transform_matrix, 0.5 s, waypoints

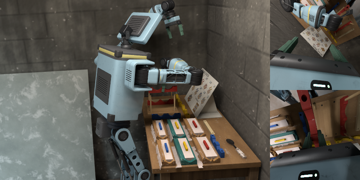R 298 -33 195, -13 6 -99, 43 90 0, 20. L 383 -82 589, 14 -25 -96, -13 96 -26, 110. Base. Camera -777 -1731 877, 42 85 -32, 89 -46 -5
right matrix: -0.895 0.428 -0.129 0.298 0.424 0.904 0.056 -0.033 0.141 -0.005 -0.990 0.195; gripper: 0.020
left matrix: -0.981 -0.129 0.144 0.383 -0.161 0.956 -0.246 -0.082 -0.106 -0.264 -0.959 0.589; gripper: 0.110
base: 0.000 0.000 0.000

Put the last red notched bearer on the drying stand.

right matrix: -0.895 0.427 -0.129 0.305 0.423 0.904 0.057 -0.018 0.141 -0.004 -0.990 0.174; gripper: 0.000
left matrix: -0.981 -0.129 0.144 0.383 -0.161 0.956 -0.246 -0.081 -0.106 -0.264 -0.959 0.589
